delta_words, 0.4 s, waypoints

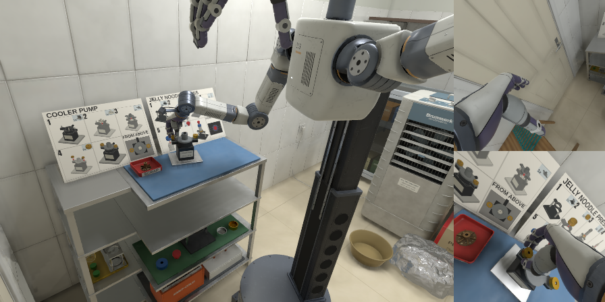R -217 535 1131, 1 100 1, -59 0 81, 25, tips 13 27 124, 24 67 125, 6 67 125, -10 40 58, -22 41 52. L 25 30 377, 0 100 0, 98 0 22, 96, tips 15 12 123, 21 -106 124, 4 -106 125, -13 -107 122, -28 -104 102. Camera 676, 3 47 88, 100 -6 0

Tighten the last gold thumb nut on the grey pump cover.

R right 1 ccw 51 close 7t502504500i499499500m500498500r500500508l501498507 L right 0 tipaway 0
